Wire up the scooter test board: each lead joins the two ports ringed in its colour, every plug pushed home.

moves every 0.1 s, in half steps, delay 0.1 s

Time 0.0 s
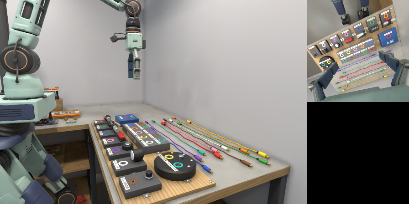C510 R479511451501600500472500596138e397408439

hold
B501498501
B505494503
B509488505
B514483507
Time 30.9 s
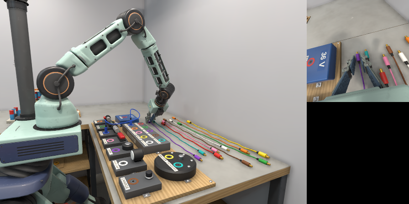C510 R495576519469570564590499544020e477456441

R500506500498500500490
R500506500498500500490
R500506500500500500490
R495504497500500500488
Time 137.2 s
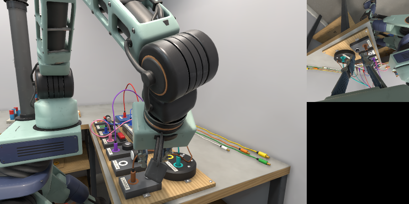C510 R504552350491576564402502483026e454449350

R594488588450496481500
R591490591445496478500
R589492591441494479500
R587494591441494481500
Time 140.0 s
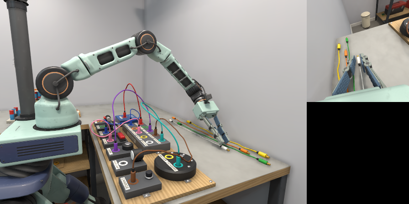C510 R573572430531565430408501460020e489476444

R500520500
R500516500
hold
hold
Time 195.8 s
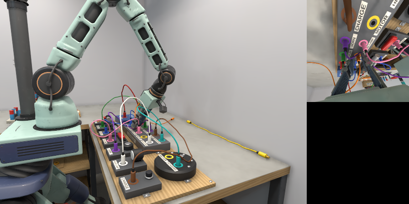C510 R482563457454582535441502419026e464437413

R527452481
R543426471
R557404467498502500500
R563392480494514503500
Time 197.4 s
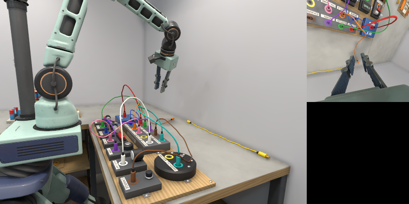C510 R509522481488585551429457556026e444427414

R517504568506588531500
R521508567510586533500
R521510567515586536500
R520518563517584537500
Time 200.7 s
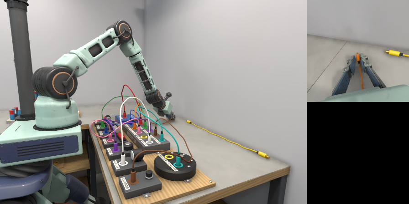C510 R530576537541557571586501449020e461462463

hold
R500504500498500500480
hold
hold
R498502502500498500500
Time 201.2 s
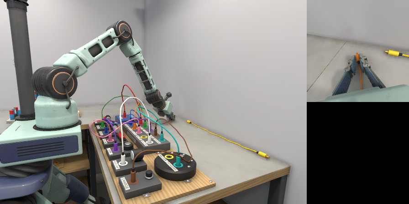C510 R530576537542557571586501449012e461462463

hold
hold
hold
R498502500
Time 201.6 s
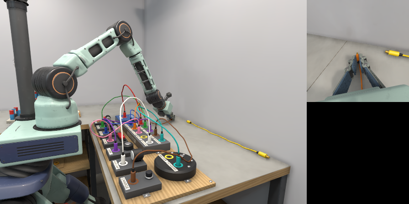C510 R530576537541557571586500450011e461462463

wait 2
R498476500
R494444499
R483408495495498497500
R466392490491496494500
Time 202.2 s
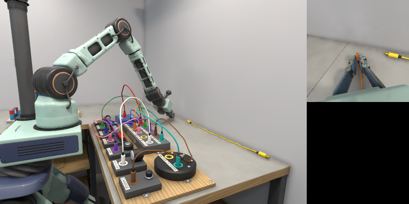C510 R529570537541557571586500450011e459458460

R446384486481492487500
R433392480470488481500
R419398481458480473500
R408404479449474469500
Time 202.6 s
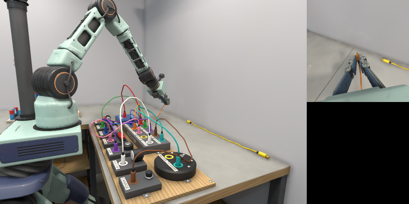C510 R519547534543562566589486456011e444440448

R402418476443470470500
R393428474437468471500
R388442470438466473500
R380456468436462476500
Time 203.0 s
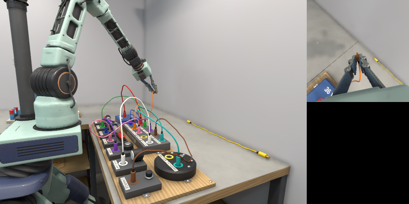C510 R497529529547575547588454487011e430429431

R375472465435460480500
R373486465436460484500
R371498464436460486500
R371510462435460488500
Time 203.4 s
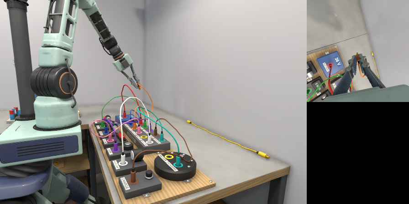C510 R471522521550583525575444535011e423426426

R373522463433460492500e477516551
R373532463432460497500e475522562
R377542462439464501500e476526566
R383552461445468502500
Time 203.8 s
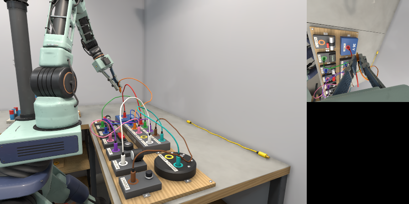C510 R444526512553585500554466577011e419429434

R391566462458474504500
R401580464468482504500
R445592468482490503500
R485604472491496504500
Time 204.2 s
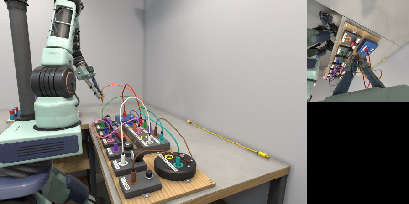C510 R421539504554582483538494592011e413435448

R509592482496498503500
R513568491
R507540497
R504518497
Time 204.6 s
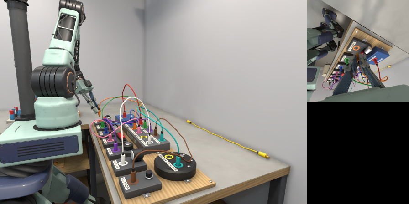C510 R420558500554582480536499593011e412442457

R500506500
hold
hold
hold
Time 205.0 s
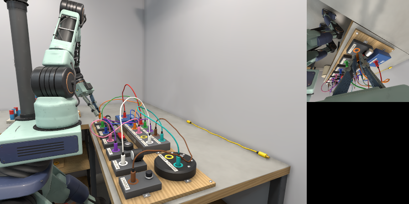C510 R420561500554582481536499593011e412442458

hold
R500508500e493502503
R498516500
R498518500
R498516502
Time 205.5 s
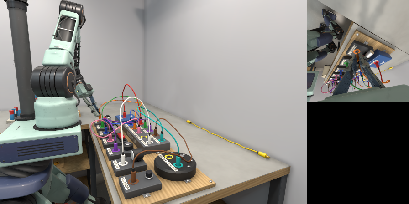C510 R420563500554582480536499593011e411443459

R500512500
R500510500
R500510500
hold
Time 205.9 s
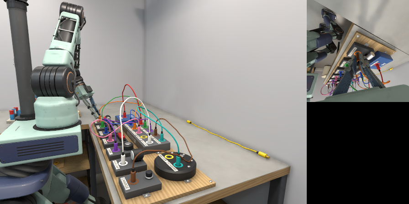C510 R420565500554582480536499593011e411444460

hold
R500512500
R500520500
R500522500
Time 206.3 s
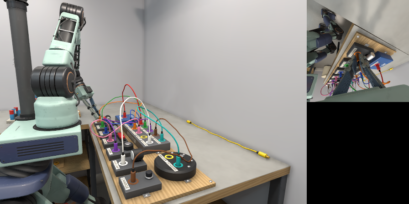C510 R420566500554582480536499593011e411445461

R502522500
hold
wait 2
R500508500
R500500500
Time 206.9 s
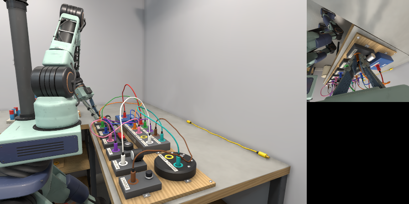C510 R420567500555581480536499593011e410446462

R500498500
hold
R500498500
hold
R500498500500500500517
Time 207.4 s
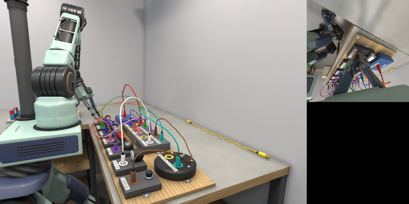C510 R420567500554582480536499593011e411445461

hold
hold
hold
R498496500
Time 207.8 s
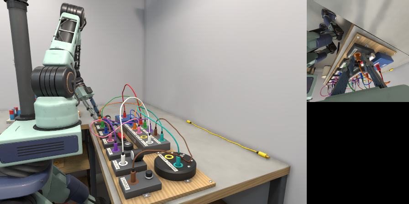C510 R420566500554582480536499593028e411445461

R487478505
R475454509
R477422506
R494396499502504500500
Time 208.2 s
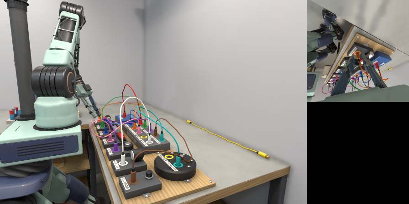C510 R417561501554582481536499593028e411443459

R528390487504508499500
R560398472506514497500e517452419
R582410462509522494500
R590418460513528491500
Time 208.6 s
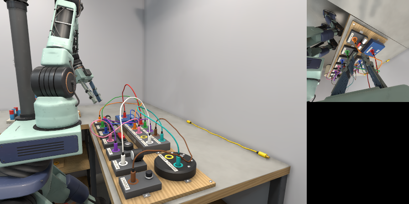C510 R422539498553583480541496591028e414433444

R598426459516536489500
R602432458522544486500
R606438455525550483500
R609444455527556481500
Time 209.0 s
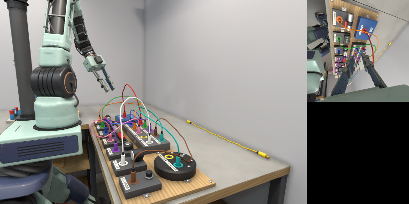C510 R443523490553582477562481576028e418427428

R609452455528560478500
R613458454530562476500
R613466452532560474500
R617470451532560474500
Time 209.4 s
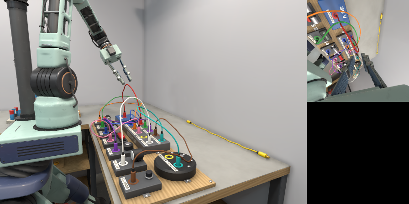C510 R467512480553580472583458537028e420424418

R615478452532558474500
R617482451531558472500
R617488449531558470500
R618494447531558470500
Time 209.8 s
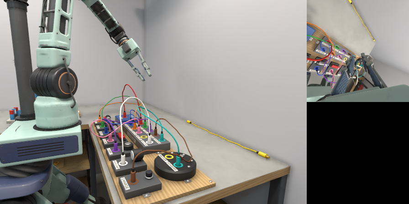C510 R492506469554577466579440486028e423424416

R616500447531556470500
R615504450532556467500
R614512448532556467500
R618518447532556465500
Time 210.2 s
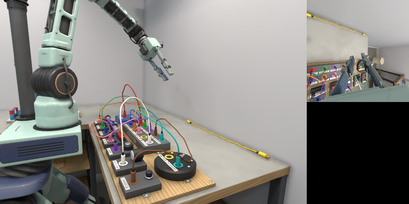C510 R518506458554574461548434442028e429425420

R614524448532554465500
R612530448532554463500e548524548
R612540446533556461500e553532553
R607546451533552461500
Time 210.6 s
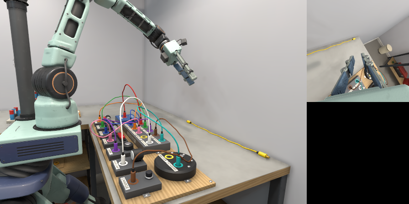C510 R543510446554572455501446416028e439430429

R605554452533552459500
R599560453531550461500
R597568455530546464500
R595572455526542465500
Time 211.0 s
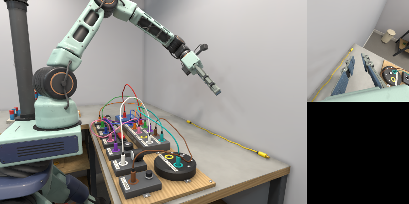C510 R566521435554568450454474415028e454439440

R590578458523534469500
R586586461519528474500
R582594460516522479500
R576600463511516484500e575582500
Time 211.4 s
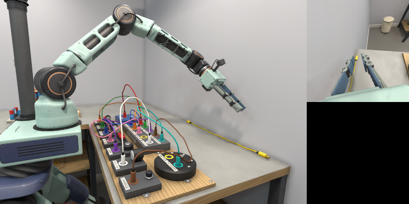C510 R586537425554565446429501430028e471455446

R567604467508510488500e571582490
R554604471505504493500e562576484
R533588483
R517568493502498500500
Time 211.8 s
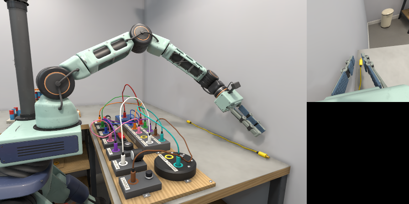C510 R601558416554564445423512438028e486473445

R506542501
R502522502
hold
hold
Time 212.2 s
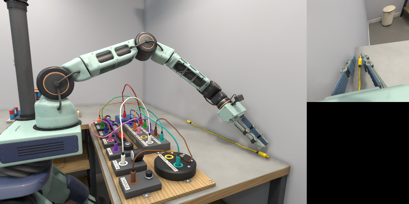C510 R603568415554564446423513438027e490479444

R501502504
hold
R501504504500500500495
R501514506500502500500
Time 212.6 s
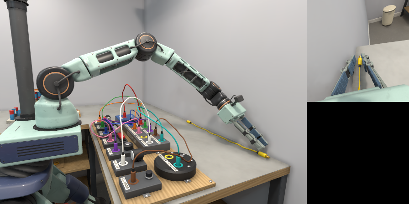C510 R603568415554564446423512437027e490479444

R501524508500504500500
R501530506500504500500
R501530504
R502526502
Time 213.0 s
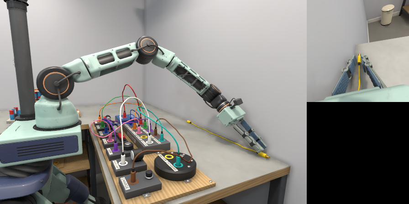C510 R603572416553564445422513439022e491483445

R502520502500500500500
R502520500
hold
hold
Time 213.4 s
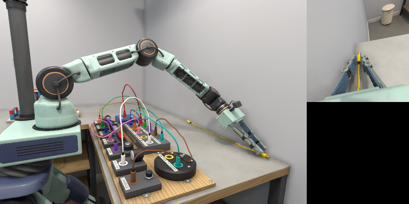C510 R603574416554563445422514439021e491484446

R502520500499500504505
hold
hold
hold
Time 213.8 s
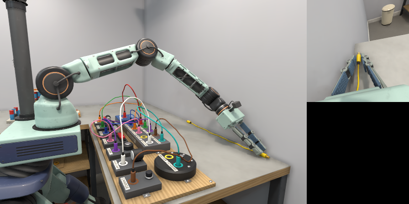C510 R603574416555563445422514439025e491484446

R504512501
R504502501
R504486501
R504466501
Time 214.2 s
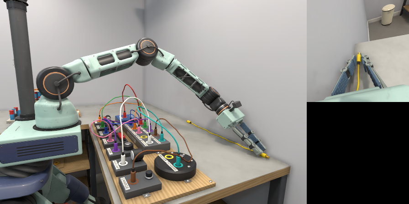C510 R603574416554563445422513439026e491484446

R502458502
R502470502
R502486502
hold
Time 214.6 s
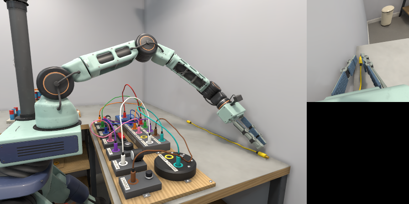C510 R603568417553564444422512439025e490480445

R502494500
hold
hold
R502500498502496500496
R504506497502490500500
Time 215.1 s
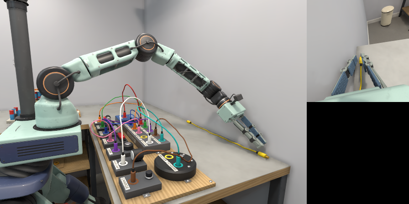C510 R603568417553564445422512439025e490480444

R501514496500486500500
R502520498500486500500
R500522498500490500500
R500522498500494500500
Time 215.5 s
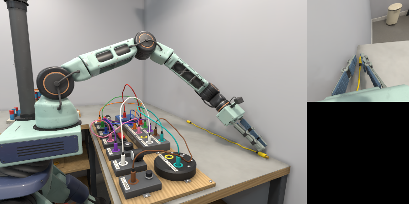C510 R603570416559564450428513432022e489478444

R500522500
R500520500
R500514500
R500510498
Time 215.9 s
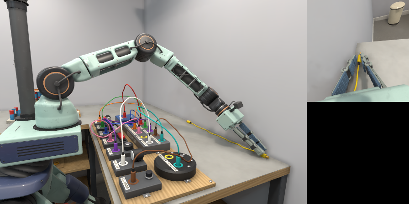C510 R603574416560564451429513431022e490480445

hold
R500510498
hold
hold
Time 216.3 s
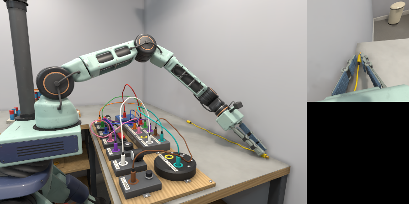C510 R603574416560564451429514431022e490480446

R500510498500500502504
hold
R500504498
R500496500
